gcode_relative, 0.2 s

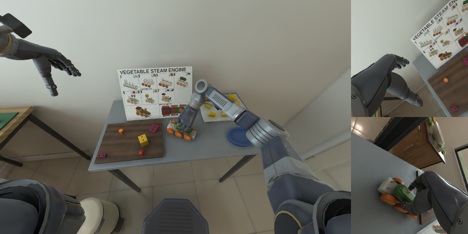R 491 -32 55, 11 26 -96, -93 37 0, 19, tips 16 22 124, 16 67 125, 7 45 63, -10 43 56, -22 41 51. L 451 386 358, 0 0 -100, -100 0 0, 96, tips 15 12 123, 21 -106 124, 4 -106 125, -13 -107 122, -28 -104 102. Base. Camera 112 4 578, 66 2 -75, 3 -100 0

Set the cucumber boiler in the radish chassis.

T1 G91 G1 X0.0 Y0.0 Z0.0 A0.0 B0.0 C0.0 S3.8
T1 M100 (thumb) -1.0 -11.2 4.8
T1 M100 (index) -1.8 10.3 4.3
